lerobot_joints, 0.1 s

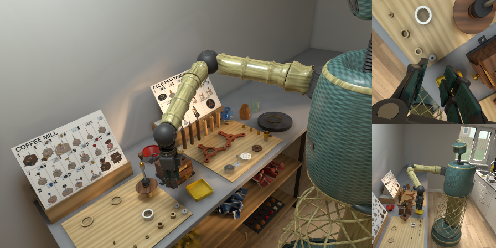R joints 99 32 72 103 -86 -76 79, 729 -47 171, 1 -1 -100, -17 -99 0, 33. Torso joints 710. Base. Camera 585 813 968, 6 -85 -52, -99 0 -11
{"j1.pos": 98.8, "j2.pos": 32.1, "j3.pos": 72.5, "j4.pos": 102.8, "j5.pos": -86.1, "j6.pos": -76.1, "j7.pos": 78.9, "grip.pos": 30, "t1.pos": 709.7, "forward.pos": 0.0, "left.pos": 0.0, "turn_left.pos": 0.0}

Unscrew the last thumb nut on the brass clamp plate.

{"j1.pos": 101.1, "j2.pos": 34.3, "j3.pos": 72.8, "j4.pos": 103.1, "j5.pos": -84.0, "j6.pos": -77.7, "j7.pos": 99.8, "grip.pos": 30, "t1.pos": 710.6, "forward.pos": 0.0, "left.pos": 0.0, "turn_left.pos": 0.0}
